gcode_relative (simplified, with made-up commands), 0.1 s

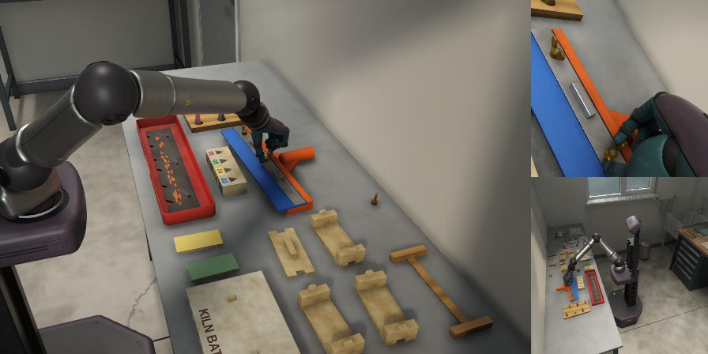R 611 50 892, -1 0 -100, 81 58 -1, 8, tips 15 31 125, 15 66 125, 7 43 74, -10 40 66, -21 39 60. Base. Camera 250 -1001 1578, 27 78 -56, 95 -32 1

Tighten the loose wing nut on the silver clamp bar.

G91 G1 X0.8 Y0.3 Z-0.1 A0.0 B-0.3 C-8.9 S0.0
M100 (little) 0.0 -1.0 -1.1
